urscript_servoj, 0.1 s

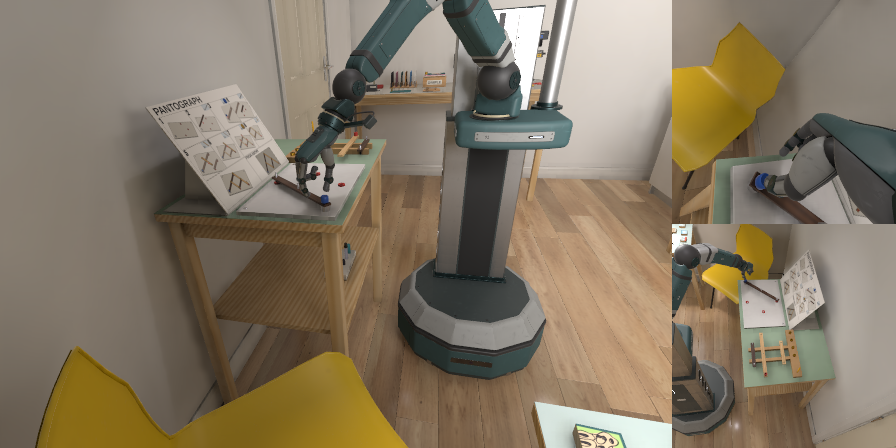R joints 43 37 95 11 0, 534 -427 871, 0 0 -100, 73 -69 0, 20, tips 15 23 124, 15 72 125, 6 43 73. Torso joints 556. Base. Camera 1270 -175 1174, -86 -25 -46, -24 97 -7
servoj([0.7576, 0.6493, 1.6514, 0.1940, 0.0014])
rq_move(201)
set_thumb([0.015, 0.023, 0.124])
set_index([0.015, 0.072, 0.125])
set_middle([0.006, 0.043, 0.073])
set_torso([0.556])
set_base([0.000, 0.000, 0.0000])

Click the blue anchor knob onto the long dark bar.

servoj([0.7565, 0.6709, 1.6318, 0.1905, 0.0022])
rq_move(200)
set_thumb([0.015, 0.022, 0.124])
set_middle([0.006, 0.044, 0.073])
set_base([0.000, 0.000, 0.0004])
